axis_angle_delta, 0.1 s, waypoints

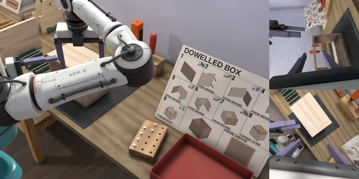R 399 -160 229, 10 11 -99, 60 -80 -3, 120. L 395 -21 167, 83 -56 -3, -7 -4 -100, 70. Base. Camera -192 -743 812, 65 40 -65, 54 -84 1

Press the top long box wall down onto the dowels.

right position: 2.5 3.1 -0.2; rotation: -0.05 0.14 -0.99 12.0
left position: 1.0 2.7 0.7; rotation: -0.35 0.77 -0.53 13.3
base: 0.0 0.0 0.0
